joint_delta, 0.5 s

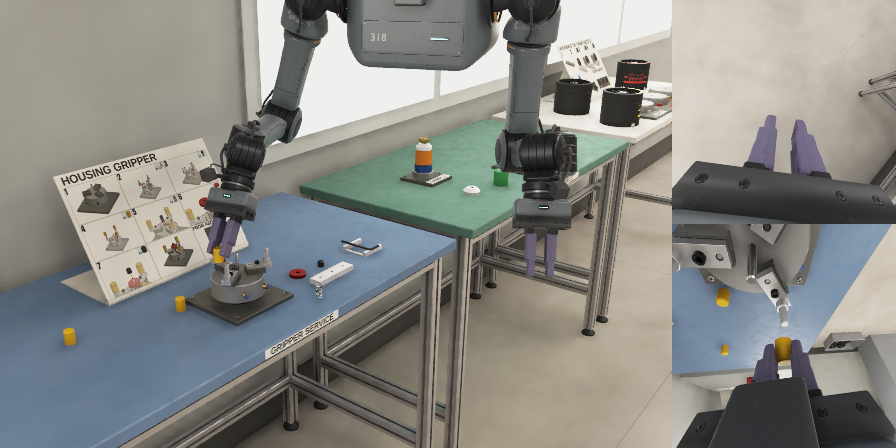R joints -15 20 -2 116 -19 -64 -142, 455 -293 152, 56 -5 -83, 9 100 0, 20. L joints -10 -4 20 121 -34 -84 -153, 427 331 188, 42 9 -90, 22 -98 0, 22. Torso joints 633. Base. Camera 1638 402 727, -87 -33 -36, -35 94 -1

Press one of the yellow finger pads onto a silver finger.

R474512485515525512494481 L500500500501500499500500 B500500500
